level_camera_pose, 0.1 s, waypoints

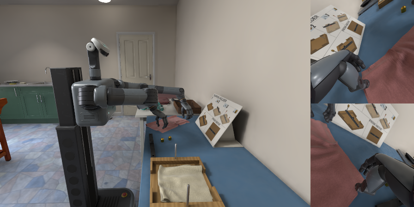R 47 457 1093, 0 100 0, 90 0 -43, 35, tips 17 21 123, 26 72 125, 6 73 124, -15 73 121. L 273 458 1282, 1 100 0, -54 0 84, 35, tips 17 -21 123, 26 -72 124, 6 -73 125, -15 -73 121. Base. Camera 502, 0 25 97, 100 0 0
R512614523500600500590500457035t500500500i500500500m500500500r500500500 L568615571501600500446500584035t500500500i500500500m500500500r500500500 B500500500

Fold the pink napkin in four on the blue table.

R512619523500600500590500457034t500500501i500500499 L568619570501600500446500584035r499500499
